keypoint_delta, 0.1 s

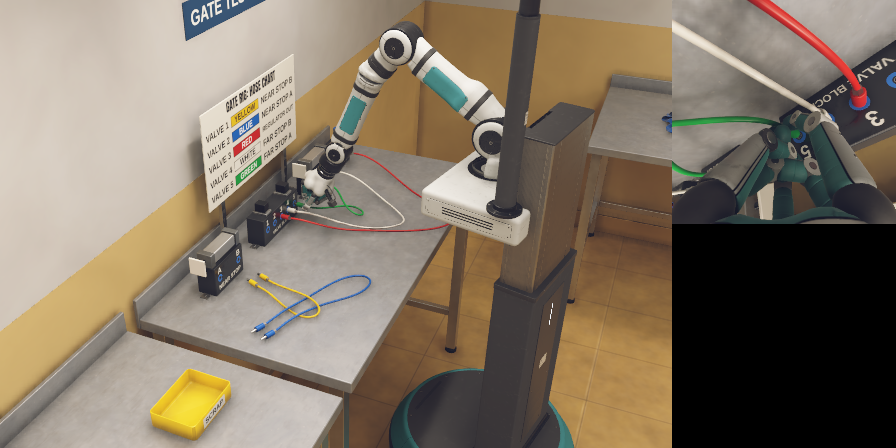R -101 1227 2160, -43 88 22, -78 -48 39, 23, tips 0 25 107, 10 -3 145, -16 -19 79, 4 -9 126, -9 -2 145. Base. Camera 2131, 0 52 86, 100 0 0

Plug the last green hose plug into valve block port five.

R495498502501502500489492506t500503493i485503491m504502514r508491484l515502491 B500500500
